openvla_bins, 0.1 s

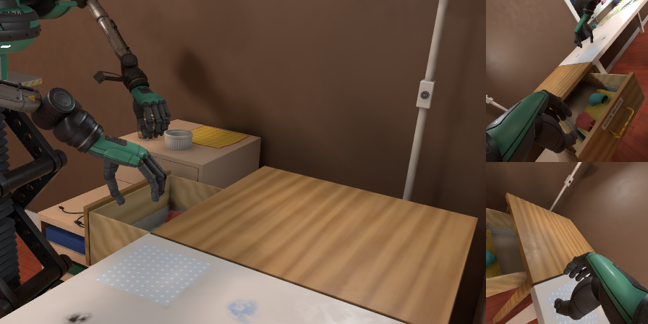R -202 63 967, 13 92 37, 97 -20 15, 49, tips 15 15 124, 21 79 125, 4 79 125, -13 80 122, -28 82 109. L -263 -80 1402, 11 99 11, -58 -3 82, 28, tips 15 -25 124, 21 -68 125, 4 -68 125, -12 -69 122, -27 -72 109. Base. Camera 670, 7 -94 -33

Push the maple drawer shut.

128 128 128 128 128 128 132 128 128 128 128 128 128 128 128 128 128 128 128 128 128 128 128 129 128 127 127 129 36 128 126 128 128 126 128 128 126 128 128 125 128 128 127 128 128 128 128
